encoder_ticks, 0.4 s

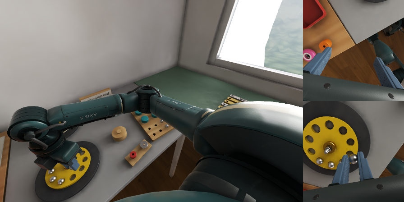R joints 75 9 -78 96 -104 100 138, 397 36 87, 0 0 -100, -81 -59 0, 18. L joints 111 69 -96 137 -75 94 -155, 300 240 185, 0 0 -100, -69 -72 1, 88. Torso joints 348. Base. Head -41 38. Camera 95 -56 490, 60 -52 -61, -65 -76 0
2897,2149,1157,3143,859,3191,3620,18,3314,2831,952,3608,1199,3112,280,88,348,0,0,2048,1585,2477

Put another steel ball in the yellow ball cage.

2876,2108,1129,3089,826,3156,3610,13,3314,2832,952,3608,1199,3112,279,88,348,0,0,2048,1585,2477
